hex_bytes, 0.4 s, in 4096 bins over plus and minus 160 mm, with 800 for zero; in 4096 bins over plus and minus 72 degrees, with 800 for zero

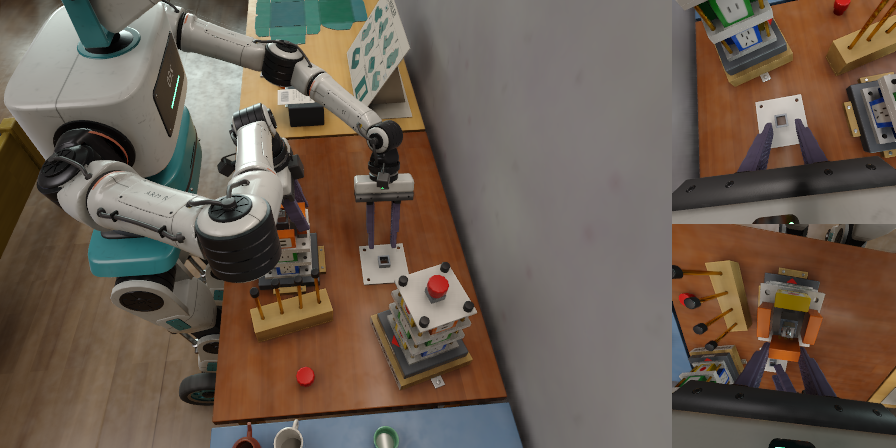R -81 740 597, 25 97 2, -8 0 100, 51. L 102 865 610, 2 91 -41, -100 0 -4, 41. Base. Camera 931, -1 79 61, 100 1 0

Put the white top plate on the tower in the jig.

800800800800800800A348477CB8F780381B7DFADA800800800
